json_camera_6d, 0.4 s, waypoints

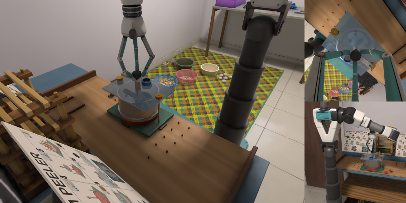R -57 -108 718, 2 80 60, -89 -25 37, 37, tips 0 -25 198, 21 12 199, -22 12 199. Base. Camera 567, -2 -80 -60
{"arm": {"position": [-0.057, -0.108, 0.718], "rotation": [-0.447, 0.545, -0.709, -0.894, -0.252, 0.369], "gripper": 0.037, "thumb": [0.000, -0.025, 0.198], "index": [0.021, 0.012, 0.199], "middle": [-0.022, 0.012, 0.199]}, "base": [0.000, 0.000, 0.000]}

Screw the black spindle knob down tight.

{"arm": {"position": [-0.058, -0.108, 0.718], "rotation": [0.563, 0.488, -0.667, -0.826, 0.354, -0.439], "gripper": 0.036, "thumb": [0.000, -0.024, 0.198], "index": [0.021, 0.012, 0.199], "middle": [-0.021, 0.012, 0.199]}, "base": [0.000, 0.000, 0.000]}
